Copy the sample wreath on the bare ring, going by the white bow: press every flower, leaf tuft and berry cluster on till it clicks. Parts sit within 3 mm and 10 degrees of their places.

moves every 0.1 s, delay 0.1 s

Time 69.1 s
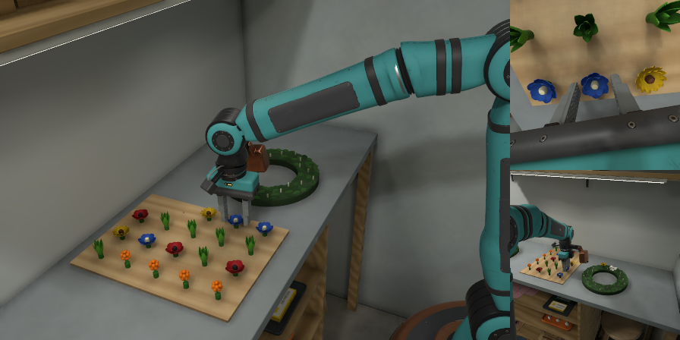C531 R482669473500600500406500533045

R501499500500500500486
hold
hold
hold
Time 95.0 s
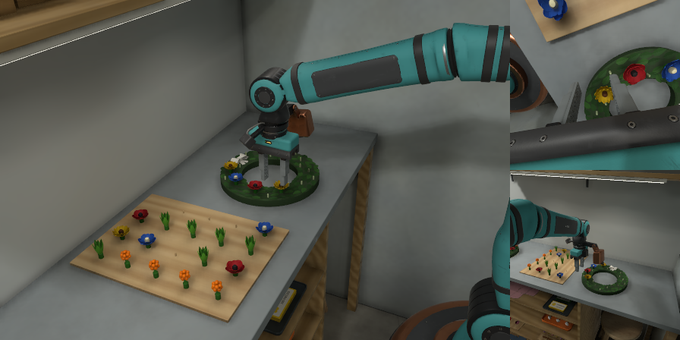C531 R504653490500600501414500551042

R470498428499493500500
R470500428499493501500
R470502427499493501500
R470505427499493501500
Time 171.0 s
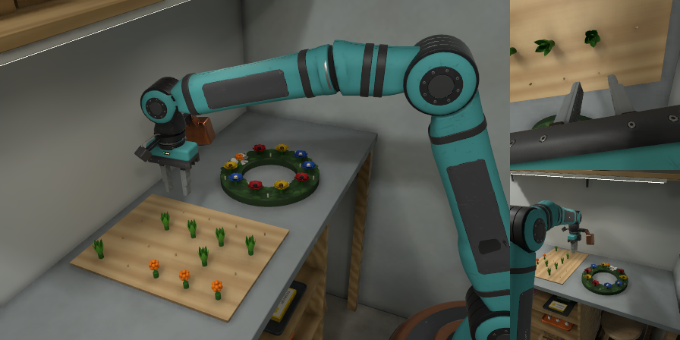C531 R446655483500600500407500537037

R480510471
R489505483
R495501491500499501500
hold
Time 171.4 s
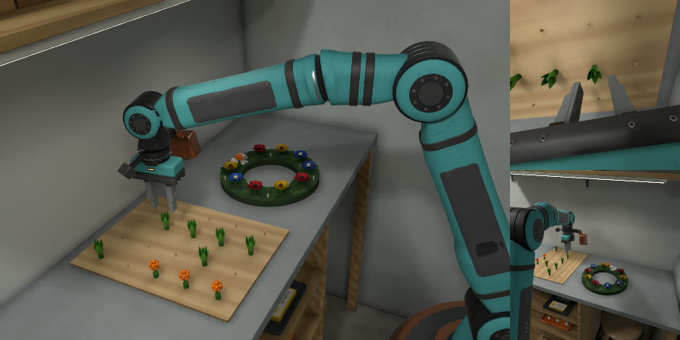C531 R440658473501600500406501534037

hold
R501499500
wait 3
R502498501
R503498502
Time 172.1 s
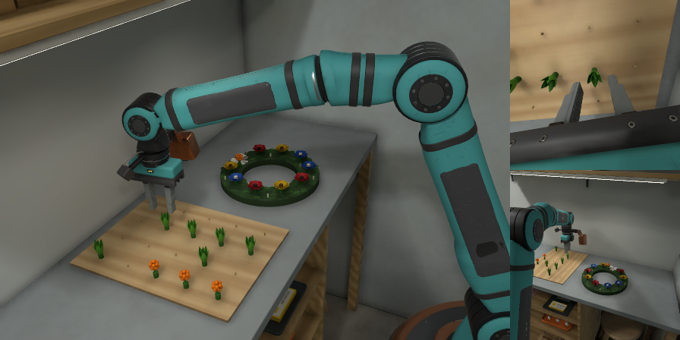C531 R440658473500600500406500533037

hold
hold
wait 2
R501503500
R501509499
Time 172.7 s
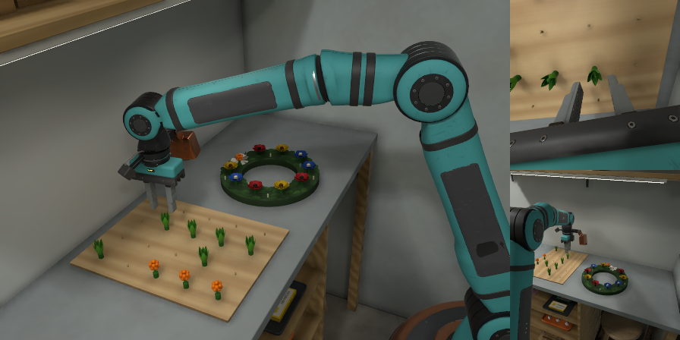C531 R440658473500600500406500533037

R501515499
R501518499
R501517500
R502513500
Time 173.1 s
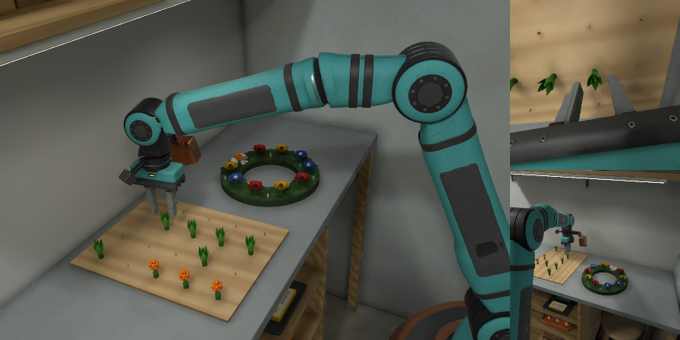C531 R440662473500600500406500533037

hold
hold
hold
R501499500500500500463
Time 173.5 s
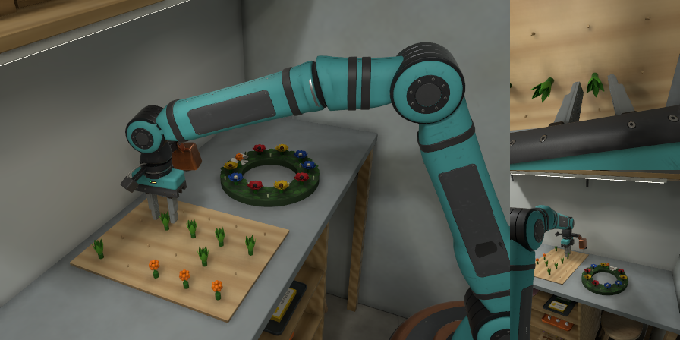C531 R440666473500600500406500533037

hold
hold
hold
hold
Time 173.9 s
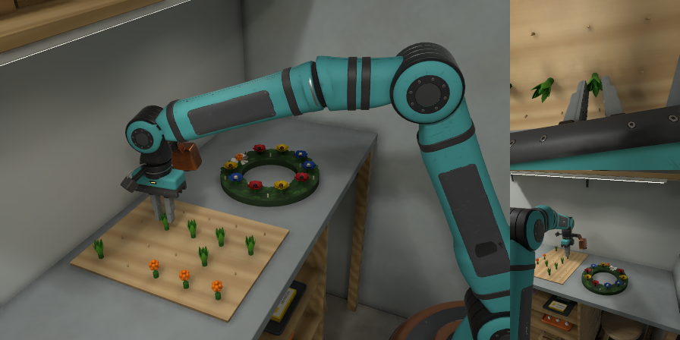C531 R440666473500600500406500533020

hold
R501494500
R501489500
R501479500
R502470501
R505459505500501500500
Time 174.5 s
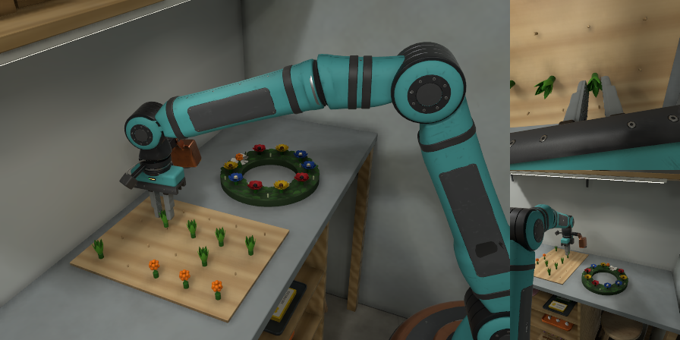C531 R440662473500600500406500533020

R510453512500503500500
R520456525500505500500
R530464539500506500500
R538476549500507500500
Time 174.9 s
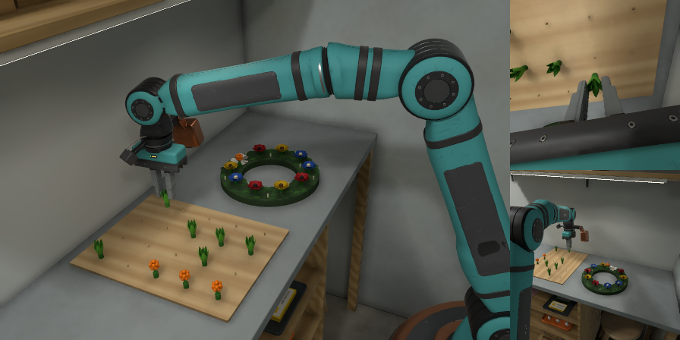C531 R443650477500600500407500536020

R542486555500508500500
R543494557500508500500
R544498558500508500500
R544502559500508500500
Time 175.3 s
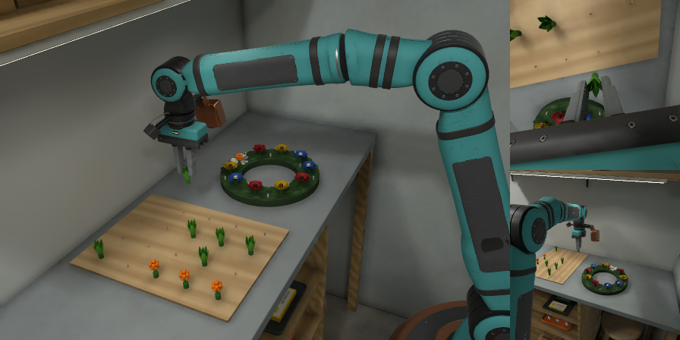C531 R454645494500600500410500544020

R544504558500508500500
R542507555501507500500
R538509549501506500500
R531509539501505500500
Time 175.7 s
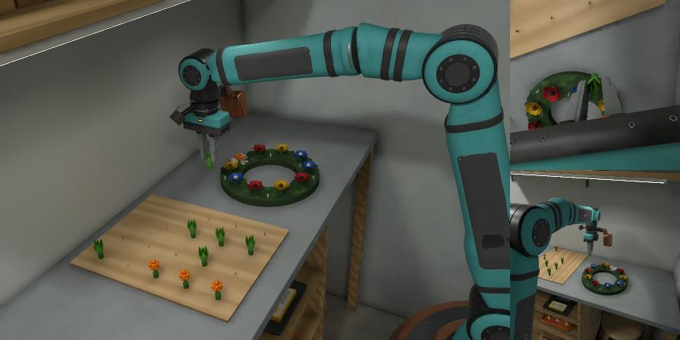C531 R466647513499600499414500551020

R523507529
R514504517
R507502508500501499500
R503500503
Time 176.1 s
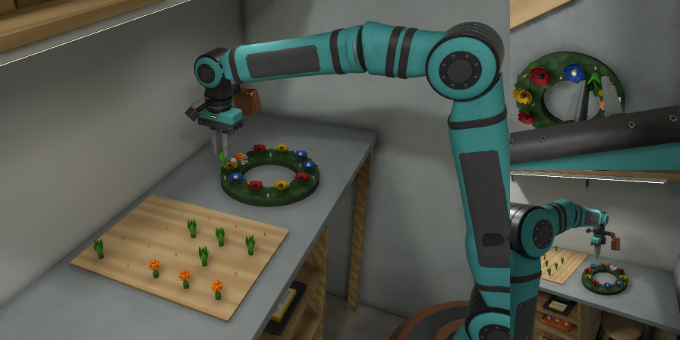C531 R472650522499600500416500554020

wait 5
R501499499
hold
hold
R501505499
R501511499
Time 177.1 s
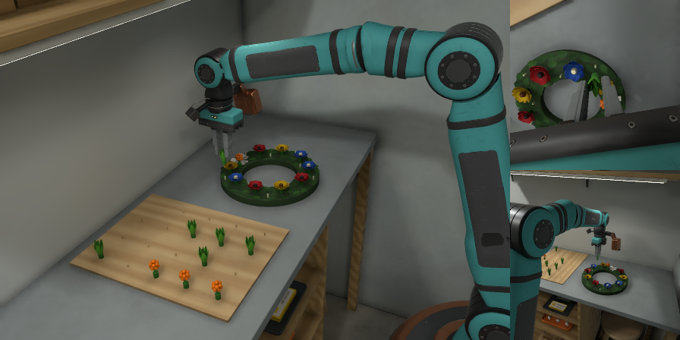C531 R472650522500600499416501554020

R500519499
R500523499
R500521499501500501500
R501517499
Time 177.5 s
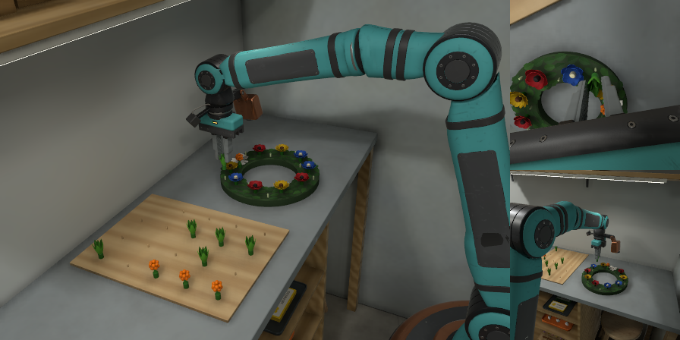C531 R472656522500600499416501554020

R501515500
R501515500
R501517500
R501516500
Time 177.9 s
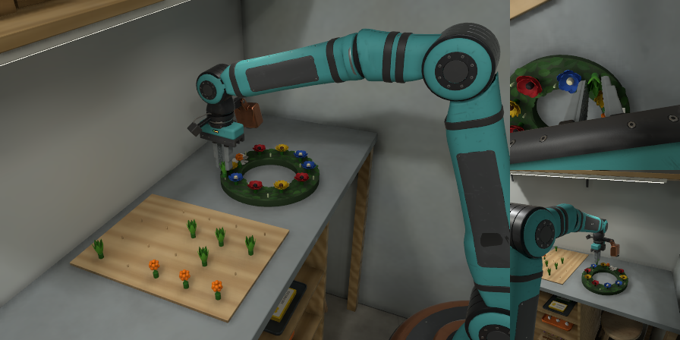C531 R472661522500600500416500554020

hold
hold
R501504500
R501500500
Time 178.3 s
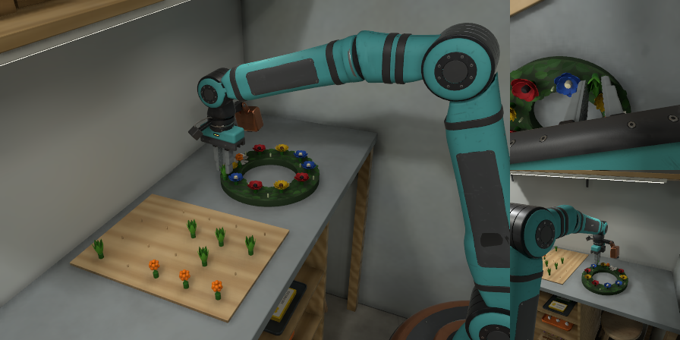C531 R472662522499600500416499554020

R501499499
hold
R501499499500500500500
hold
hold
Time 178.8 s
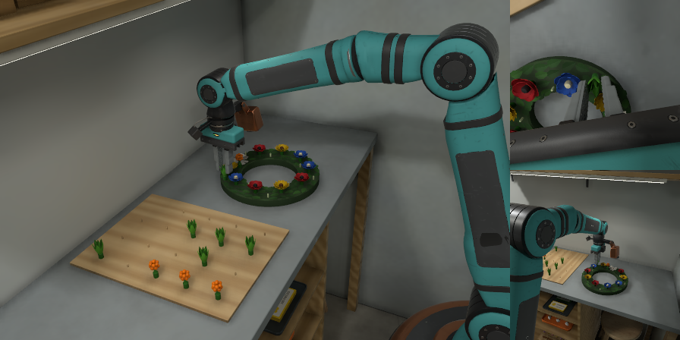C531 R472662522500600500416499554020

R501499499500500500512
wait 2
R501498500
R501495500
R501489500
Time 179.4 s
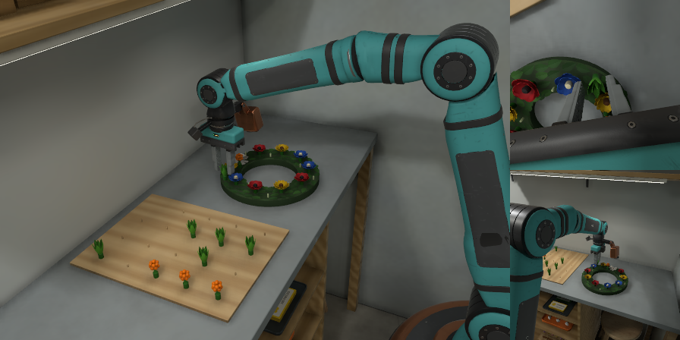C531 R472662522500600500416500554032

R499481495
R496473486
R492472471500499500500
R486477455500496500500
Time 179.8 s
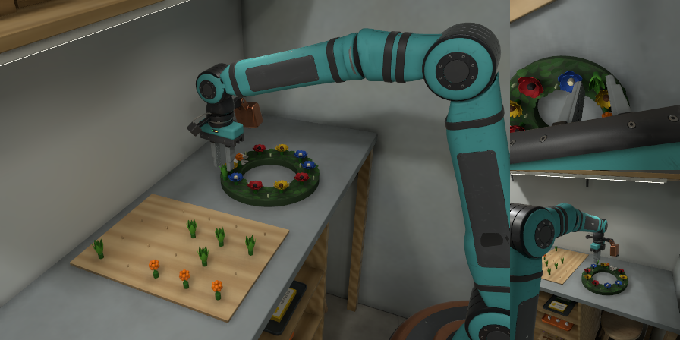C531 R472657520500600500416500554032

R482485443500493500500
R480491436500492500500
R479496434499492500506
R479499433499492500500
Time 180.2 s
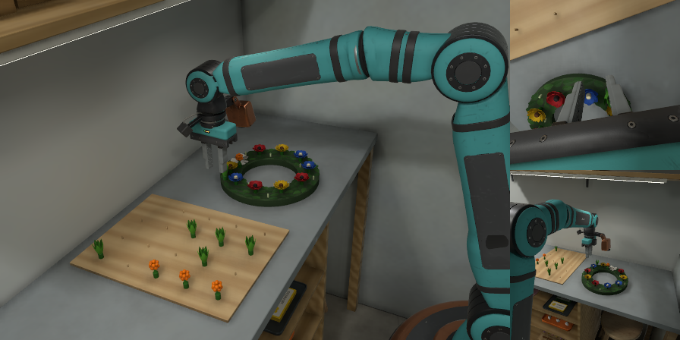C531 R468653506500600501413499550032

R479502433499491500500
R479506432499491500500
R480509435500492500500
R482512440500492500500
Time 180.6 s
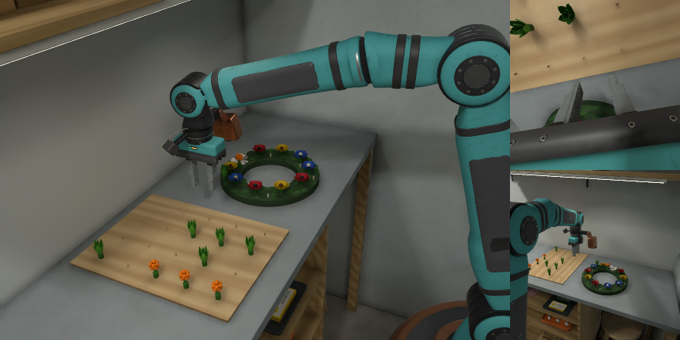C531 R462653485500600500409500542038

R485512450499493501500
R489511462499495501500
R493507475499497501500
hold
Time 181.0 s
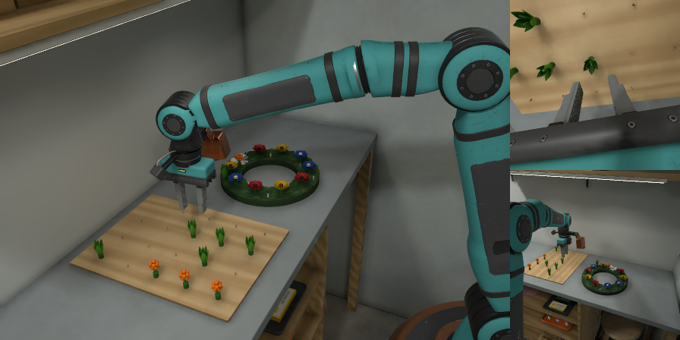C531 R458657468500600500406500535038

hold
hold
hold
hold
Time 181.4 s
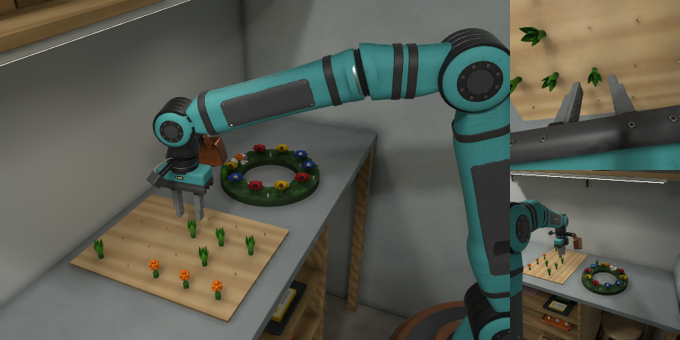C531 R457658465500600500406500534038

R502504500
R502509500
R502515501
R502518501
R502516501
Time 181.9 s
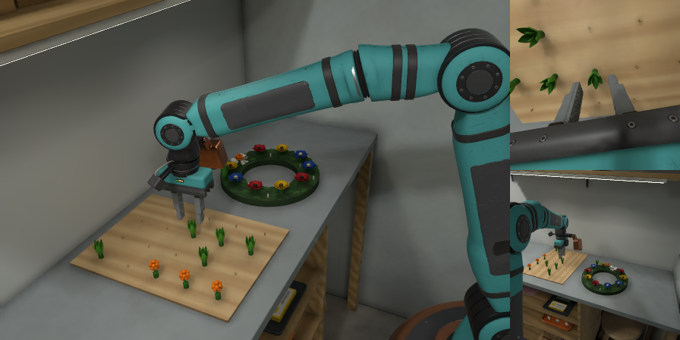C531 R457661465500600500406500534038

R501512500
hold
R501503500
hold
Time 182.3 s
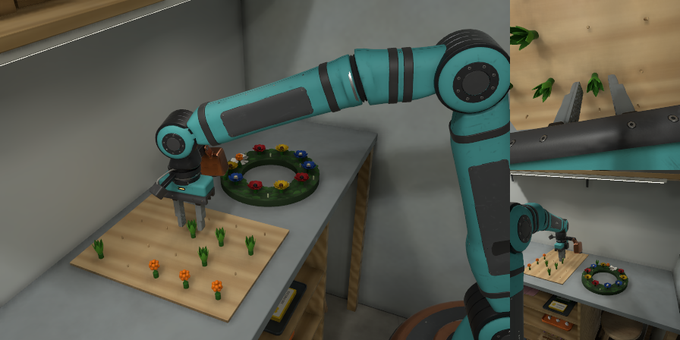C531 R457665465500600500406500534038

R501499500500500500462
hold
hold
hold
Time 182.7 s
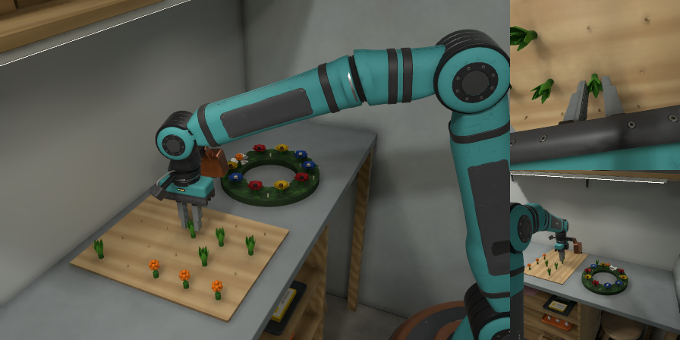C531 R457666465500600500406500534020

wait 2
R502494500
R502489500
R502480500
R502471501
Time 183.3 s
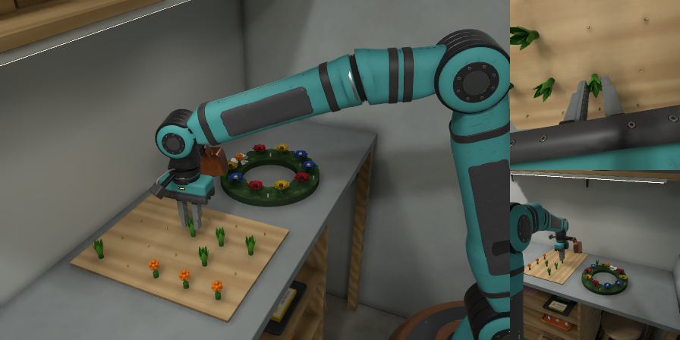C531 R457663465500600500406500534020

R504460505500501500500
R508453511500502500500
R519456524500504500500
R529464537500506500500
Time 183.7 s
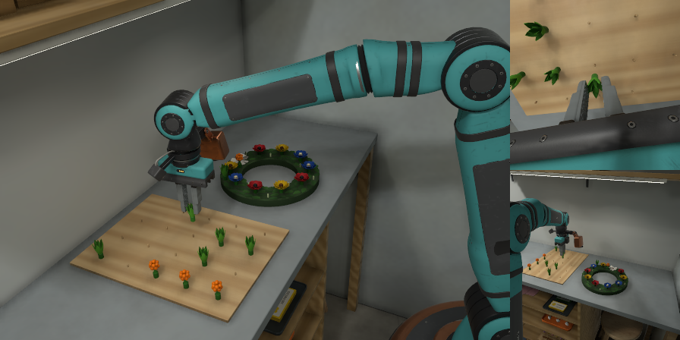C531 R458653466500600500406500535020

R537476548500507500500
R541486554500508500500
R543494556500508500500
R544498557500508499500
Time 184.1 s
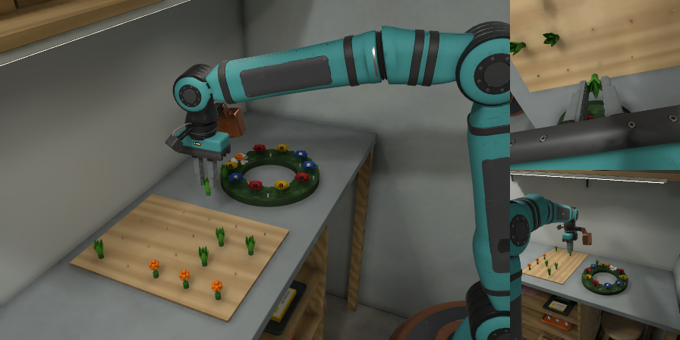C531 R468646481499600499409500542020

R544501558501508499500
R544504558501507499500
R542507554501507500500
R538509549501506500500
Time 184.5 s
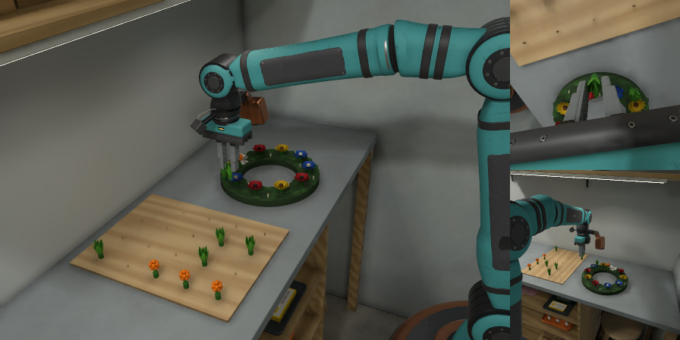C531 R481647501500600499413500550020

R530510539501505500500
R522508528501504500500
R513504516
hold
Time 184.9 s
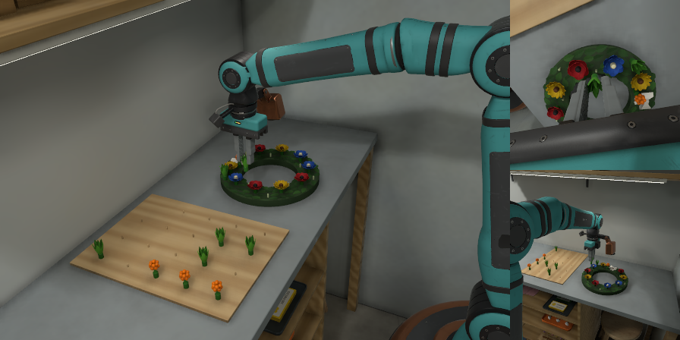C531 R488649512500600500416500554020

R503500503
hold
hold
hold
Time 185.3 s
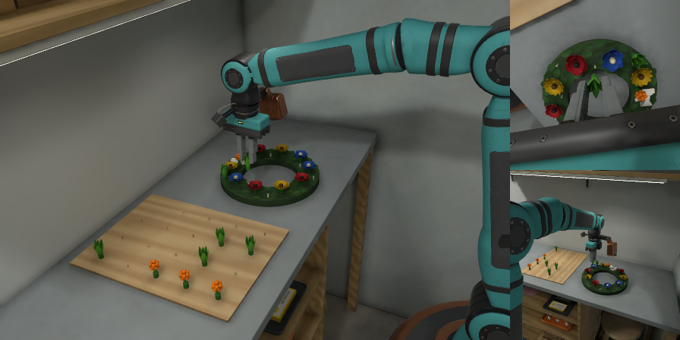C531 R489650513500600500416500554020

R501505499
R500511499
R500519499
R500523500
R500521500
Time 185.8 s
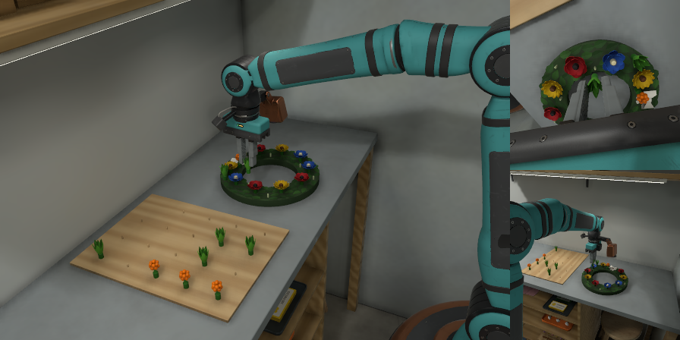C531 R489653513500600500416500554020

R501517500
R501515499
R501515499
R501517499
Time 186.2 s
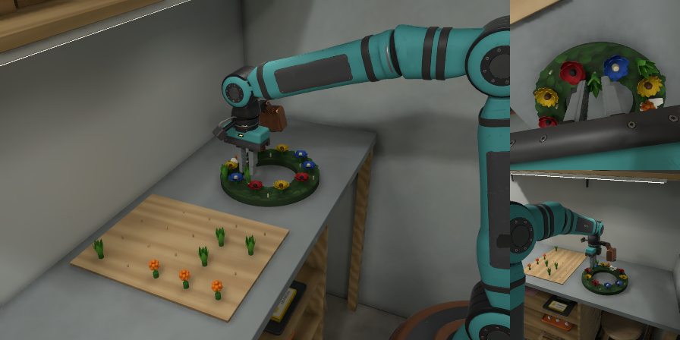C531 R488660513500600500416500554020

R501516500
R501511500
R501507500
R501503500
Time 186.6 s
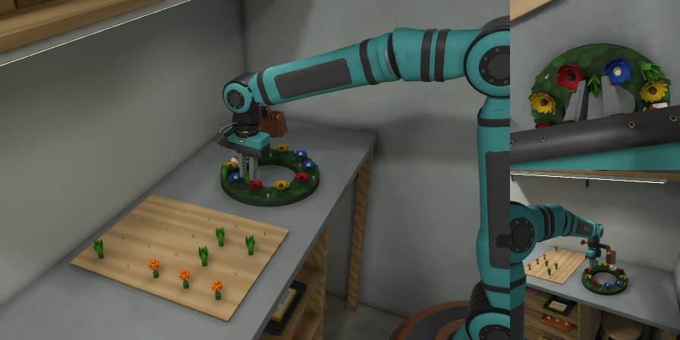C531 R488662513499600500416499554020

R501499500
R501498500
hold
hold
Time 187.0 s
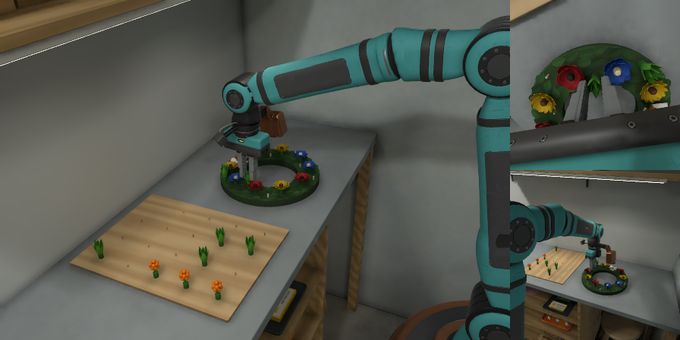C531 R488662513500600500416500554020

hold
R501498499500500500512
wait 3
R501495500
R501487500
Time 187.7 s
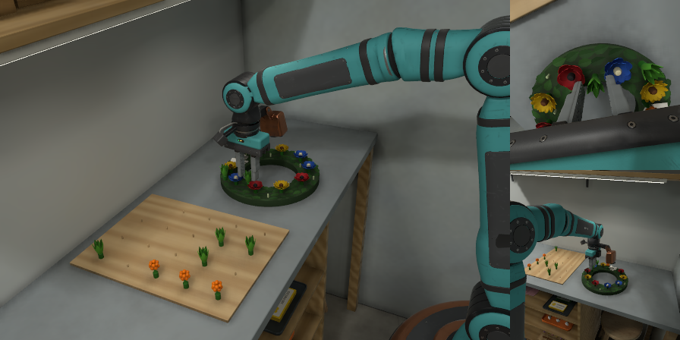C531 R488662513500600500416500554032

R498479493
R493472479500499500500
R485473462500498500500
R479479446500496500500
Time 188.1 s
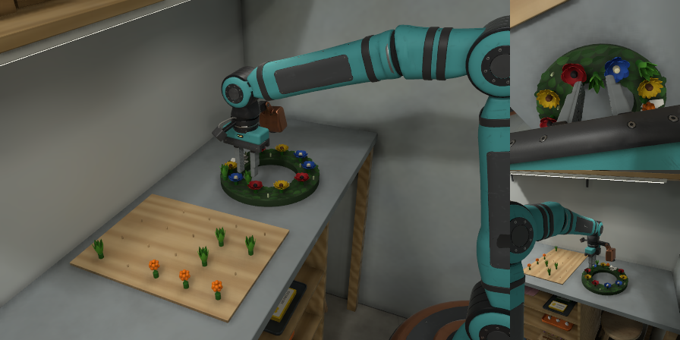C531 R487656510500600500416500554032

R475487435500495500500
R473493429500495500500
R472496427499494500506
R472498427499494500500
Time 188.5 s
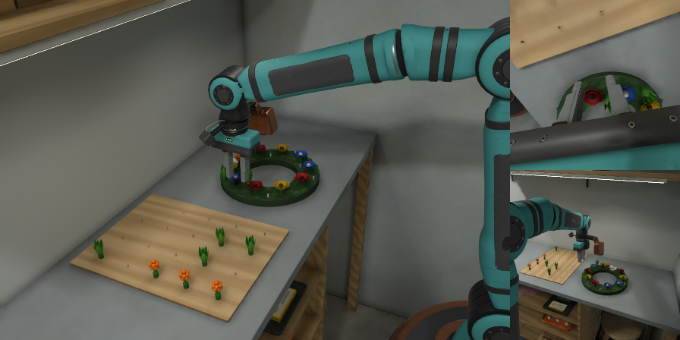C531 R482652493500600501414500551032

R471499427499494500500
R472499426499494500500
R472499426499494500500
R472500426499494501500
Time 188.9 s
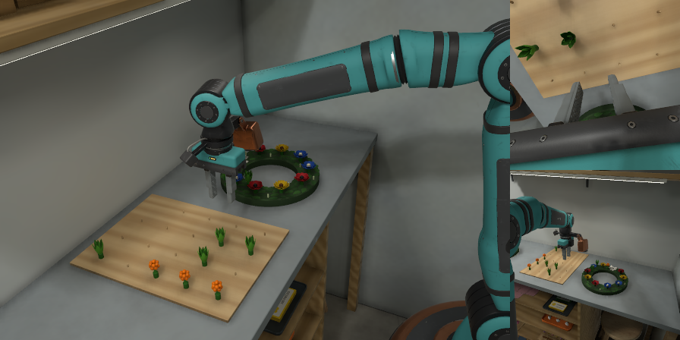C531 R473652468500600500410500545038

R471501426499494501500
R471504427499494501500
R472508429499494500500
R474512433499495500500
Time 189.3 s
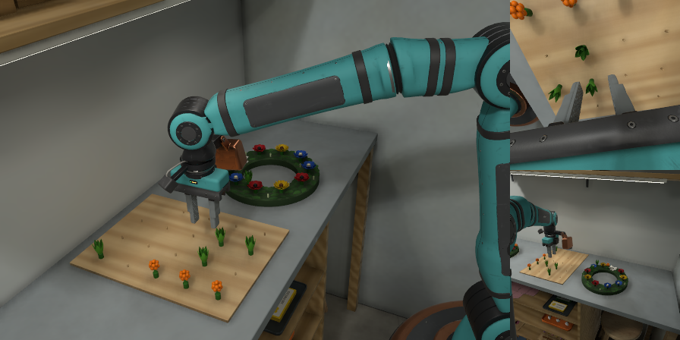C531 R466653448500600500408500539038

R478513442499495500500
R484513455
R490509470
R495505483
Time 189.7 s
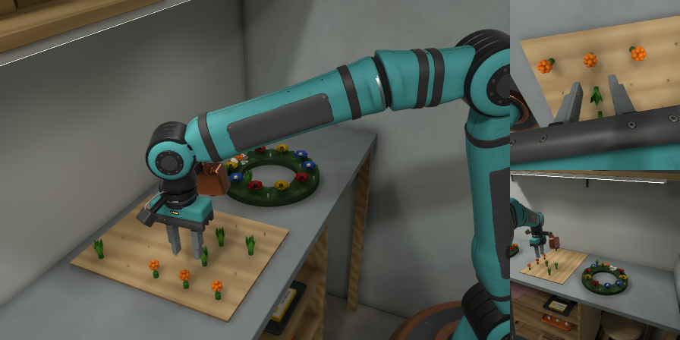C531 R459657429500600500406500535038

R498501492500499501500
hold
hold
hold
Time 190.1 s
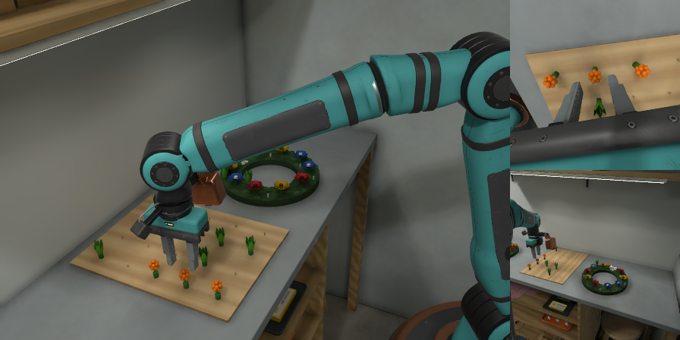C531 R458658424500600500406500534038

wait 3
R501498501
hold
hold
R501503500
R501509500
R501515500
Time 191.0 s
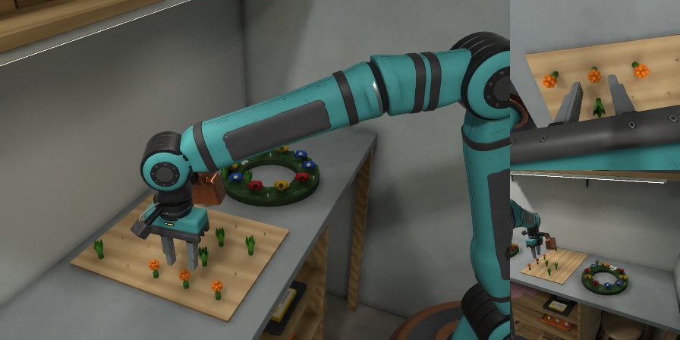C531 R458659424500600500406500533038

R502519500
R502517500
R501513500
hold
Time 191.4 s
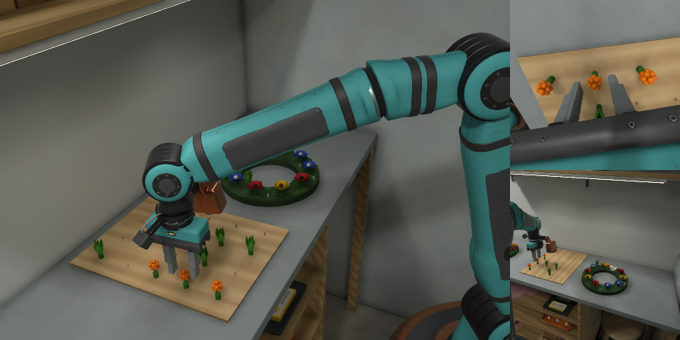C531 R458664424500600500406500533038

hold
hold
R502499501500500500462
hold
